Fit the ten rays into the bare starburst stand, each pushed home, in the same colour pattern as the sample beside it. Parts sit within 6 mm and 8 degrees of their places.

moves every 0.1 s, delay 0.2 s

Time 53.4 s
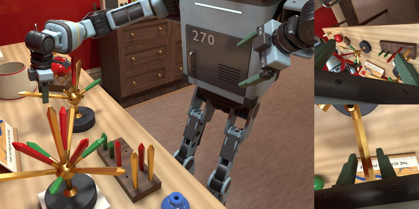C535 R398638457487599491554499416037e441591530 L558580411457571556493559420110e653569373

R539490478490493508500
R543499476488491509500
R540502477488490510500
R538505479487491511500e505509512
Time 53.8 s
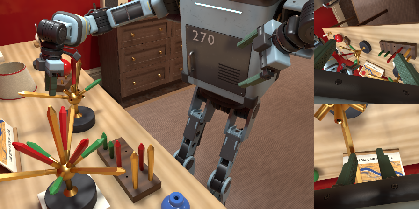C535 R409628452480596481560497420037e442591535 L558580411457571556493559420110e653569373

R538508480487491511500
R537510482487490510500
R536512483487490510500
R535514484487490511500
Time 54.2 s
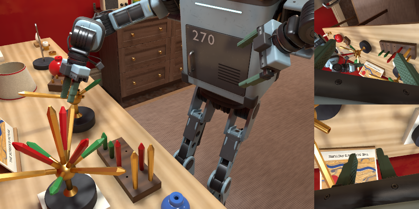C535 R426630442469587461571494430037e444595540 L558580411457571556493559420110e653569373

R536516485487490511500
R536519488487490510500
R536522489487491510500
R535527493488491510500
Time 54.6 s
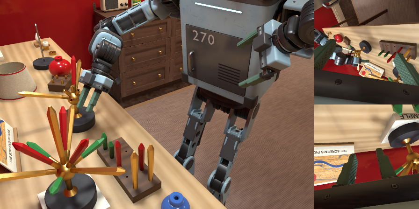C535 R441636435463572441581494442037e449603544 L558580411457571556493559420110e653569373

R533530497489492510500e521525511
R524527501492494507500
R515520504496497504500
R506510503
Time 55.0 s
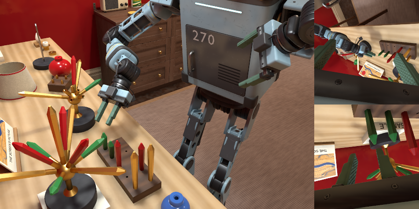C535 R456648432462554425589498454037e457614548 L558580411457571556493559420110e653569373

hold
R499500500500500500500
hold
R498501498
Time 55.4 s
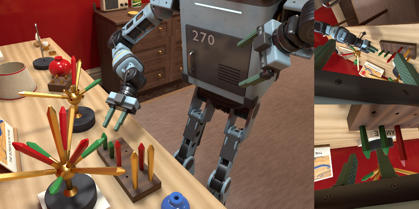C535 R461653433463550422590500457037e461618550 L558580411457571556493559420110e653569373

R494507489
R490513479
R489516474
R488516474
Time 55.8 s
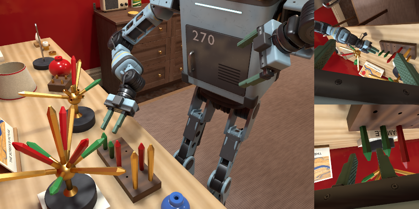C535 R459655430463550422590500457037e461619548 L558580411457571556493559420110e653569373

R491513480
R494508488
R497504495
hold
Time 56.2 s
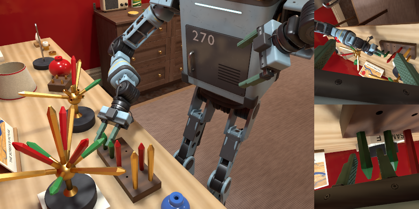C535 R454661420463550422590500457037e463622539 L558580411457571556493559420110e653569373

hold
R500500500
R500500500500500500464
hold
hold
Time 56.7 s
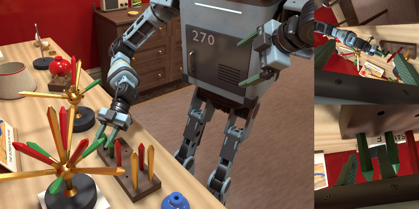C535 R454662419463550422590500457037e463623538 L558580411457571556493559420110e653569373

hold
R500499500e497497499
R500491500
R499480500
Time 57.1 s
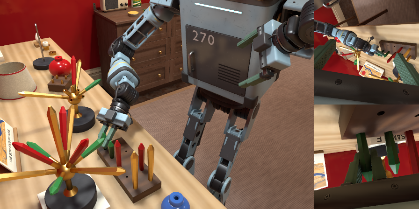C535 R454662419463550422590500457017e463623538 L558580411457571556493559420110e653569373

R495472503503499499500
R489468506506498499500
R483472509511496498500
R480481512515494497500
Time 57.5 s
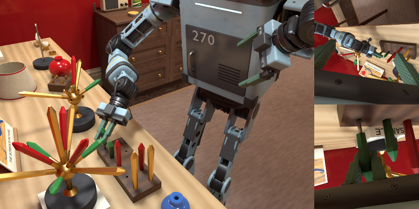C535 R453654420463551422590500457017e459619538 L558580411457571556493559420110e653569373

R480486512517493497500
R482487511518493497500
R484488511518493496500
R485489510518493496500
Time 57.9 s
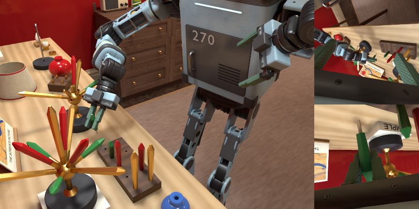C535 R445645424471567431593504465017e448604538 L558580411457571556493559420110e653569373

R485490510518493496500e489476486
R486491509518493496500
R487491509518494497500
R488492509518493497500
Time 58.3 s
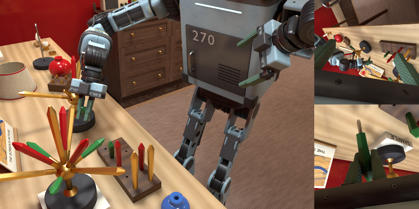C535 R438640429482584449597507477017e442593534 L558580411457571556493559420110e653569373

R488492508518493497500
R487493508518493496500
R487495508518494497500
R487497509518494497500
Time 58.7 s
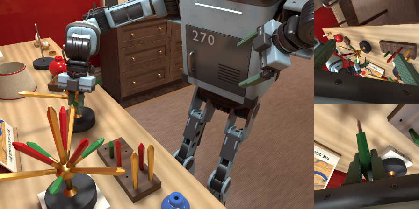C535 R433636433491595472599506489017e440587525 L558580411457571556493559420110e653569373

R486501509518493497500
R485505510516493497500
R486510510512496498500
R489512509507498499500
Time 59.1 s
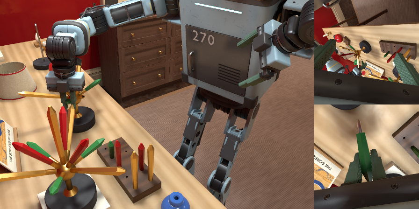C535 R427635437498600498600502500017e441583514 L558580411457571556493559420110e653569373

R493509505
hold
hold
hold
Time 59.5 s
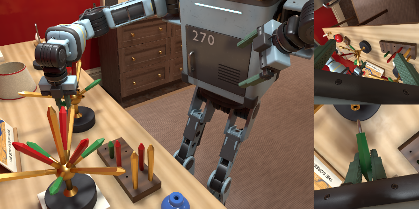C535 R422639440500600510600499505017e442583510 L558580411457571556493559420110e653570373

hold
R500502505
R500504509
R499504509
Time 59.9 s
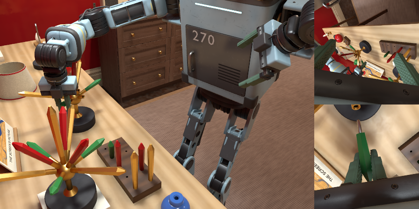C535 R422639440500600509600499505017e442583510 L558580411457571556493559420110e653569373

R499503508
R500503508
R500504508
R499504508
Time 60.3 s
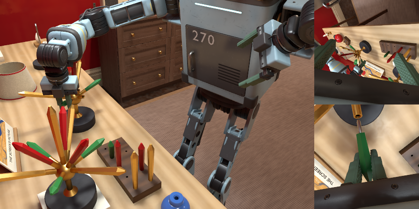C535 R422641444500600509600499505017e441584514 L558580411457571556493559420110e653569373

R499505510
R499506512
R499506514501500500500
R498507515
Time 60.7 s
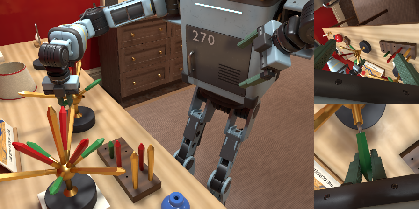C535 R422642446500600509600500505017e440584517 L558580411457571556493559420110e653569373

R498507515
R498506512
R499505508
R499503503
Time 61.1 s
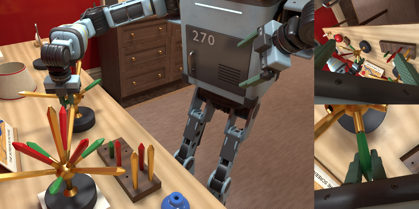C535 R422643450500600509600500506017e440585520 L558580411457571556493559420110e653570373

R499501499
R499500499
hold
hold
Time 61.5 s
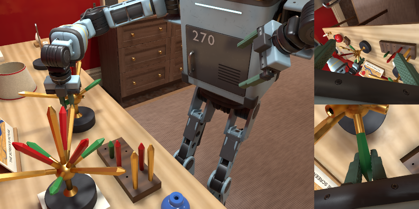C535 R422643450500600510600499505017e440585520 L558580411457571556493559420110e653570373

hold
R499500500500500501519
hold
hold
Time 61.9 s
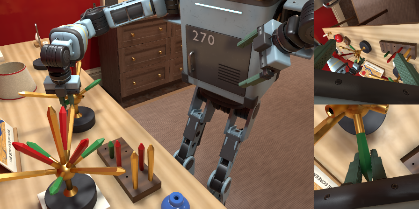C535 R422643450500600509600500505018e440585519 L558580411457571556493559420110e653569373

hold
R501495499
R501486499500500499500e498491499
R502475497
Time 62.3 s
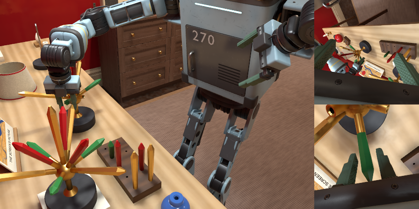C535 R422643450499600510600500505036e440585519 L558580411457571556493559420110e653569373

R505467493
R516468487499501500500
R530475480496503501500
R541486476493506502500
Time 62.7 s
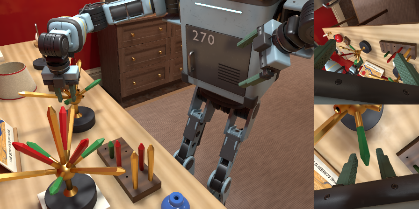C535 R424632447500600509600500505036e439580518 L558580411457571556493559420110e653569373

R547493475489509502500
R548497475487510502500e502507497
R549500476486510503500e503508495
R550501476485511503500e505511492
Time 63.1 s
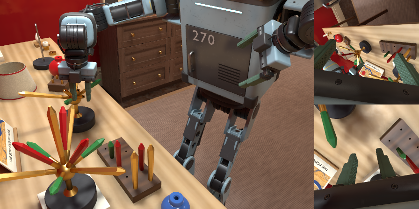C535 R442626437497600497600503494036e440581515 L558580411457571556493559420110e653569373

R550502477485511502500e507513489
R549503477486511502500
R549504477486511502500
R548507476487510502500
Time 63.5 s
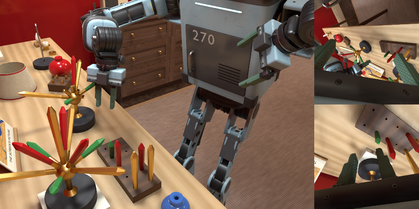C535 R463626426490597477597504478036e442585512 L558580411457571556493559420110e653569373

R547509475487510502500
R543514474488509501500
R536521472490507501500e522519473
R526524475494504501500
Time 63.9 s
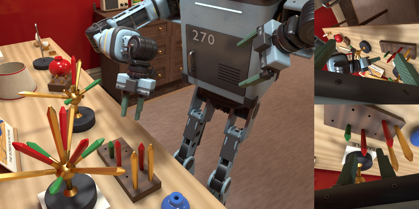C535 R484630415482590461593502462036e449593501 L558580411457571556493559420110e653569373

R513520482497502500500
R504513489
hold
hold
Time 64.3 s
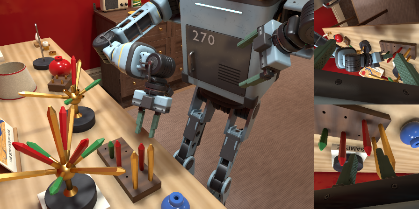C535 R493639406479587455590499456036e457600491 L558580411457571556493559420110e653569373

hold
hold
R497512494
R494524488
R493530485
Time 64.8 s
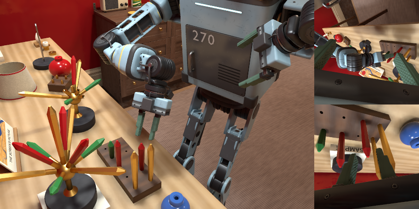C535 R493639405479587455590499457036e457601491 L558580411457571556493559420110e653569373

R493528485
R495522488
R496514492
hold
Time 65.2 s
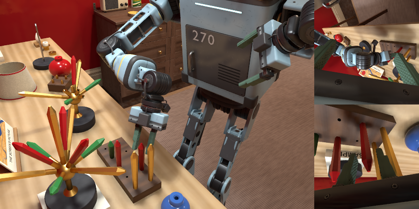C535 R490651399479587455590499457036e461605490 L558580411457571556493559420110e653569373

R500502500
hold
hold
R500500500500500500464
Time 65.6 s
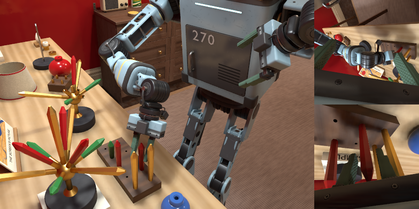C535 R489655397479587455590499457036e462606489 L558580411457571556493559420110e653569373

hold
hold
hold
hold
hold
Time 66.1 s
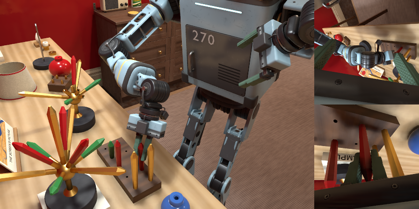C535 R489655397479587455590499457017e462606489 L558580411457571556493559420110e653569373

R500494500
R500485500e496491497
R497476503e491487499
R492470508e487486504
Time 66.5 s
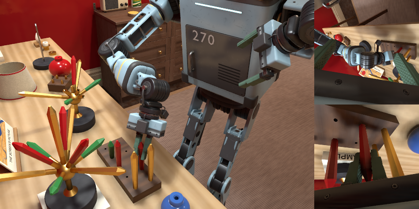C535 R489653397479587455590499457017e462606489 L558580411457571556493559420110e653569373

R484469518e482486515
R474472529e476486527
R468478537502502499500e474487536
R466483540503503498500e476488539
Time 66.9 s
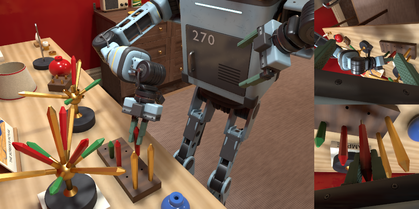C535 R484640403479587454590499457017e456600492 L558580411457571556493559420110e653569373

R464484539504505497500e479486539
R463488539506507495500e482486538
R461488537508509494500
R460488536509510493500
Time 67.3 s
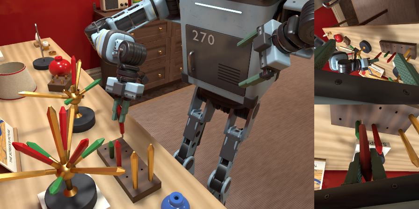C535 R469633421480589460588498452017e446594509 L558580411457571556493559420110e653569373

R458488533509511492500
R456488530510512491500
R456486526511513491500
R455484523511513491500
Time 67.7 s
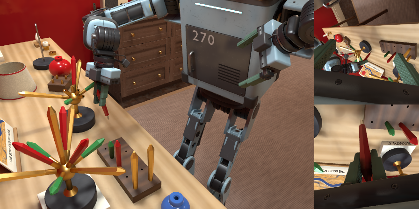C535 R452627436486595474579495438017e441588523 L558580411457571556493559420110e653569373

R454483519511513492500e496483500
R453482516511512492500e496482493
R452482514509510493500
R451484513508509494500
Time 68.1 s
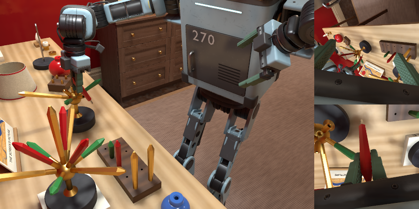C535 R432620446496600491565496424017e439582526 L558580411457571556493559420110e653569373

R451486515506507496500
R451492519503504498500
R458499519
R471504517
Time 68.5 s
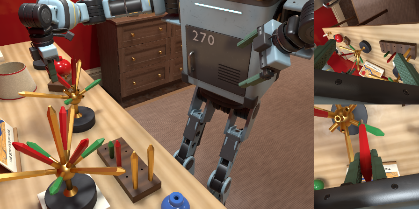C535 R411614452505600501555498417017e438575522 L558580411457571556493559420110e653569373

R484505511
R494503505
hold
hold
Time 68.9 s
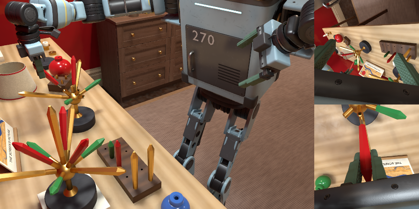C535 R400615459505600501554498416017e438574523 L558580411457571556493559420110e653570373

hold
R502504502501500500500
R505508503
R505509504
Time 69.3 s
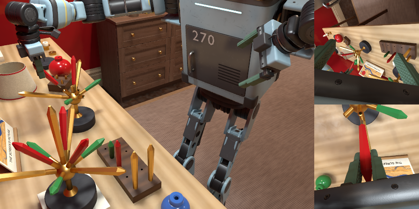C535 R400615459505600501555499416017e437574523 L558580411457571556493559420110e653570373

R504508503
R504507502
R504507502
R504508503
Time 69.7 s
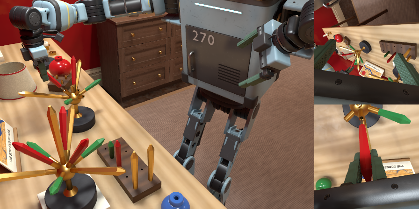C535 R402619460505600502554499416017e438576525 L558580411457571556493559420110e653570373

R505509504
R505511504
R506512504
R506514505e500502507
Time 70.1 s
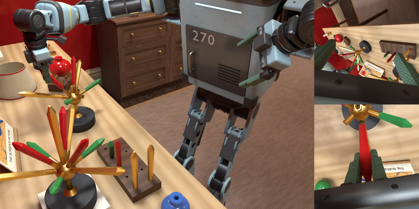C535 R404621461504600502555499416017e438577527 L558580411457571556493559420110e653569373

R506513504
R504509503
hold
R501504501
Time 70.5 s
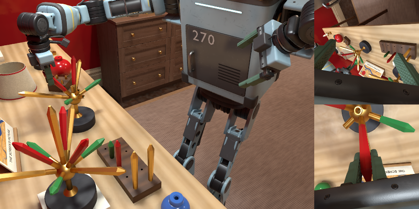C535 R405624462504600502554499416017e438578530 L558580411457571556493559420110e653569373

R499500500
R499499500
R499499500
hold
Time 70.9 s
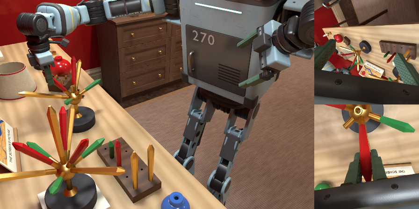C535 R405624462505600502554499416017e438578529 L558580411457571556493559420110e653570373

hold
R499499500500500500519
hold
hold
hold
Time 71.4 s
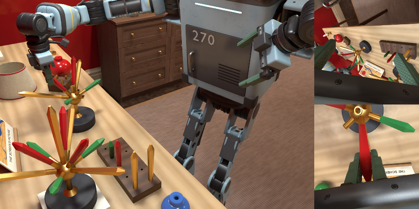C535 R405624462505600502554499416018e438578529 L558580411457571556493559420110e653569373

R500499500
R500492500
R500483499
R502475501
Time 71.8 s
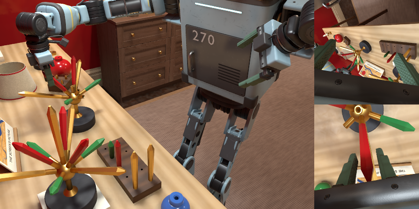C535 R405623462505600502554499416036e438577529 L558580411457571556493559420110e653569373

R505472503
R515480502498498502500
R526491498495496505500
R535502489492493507500
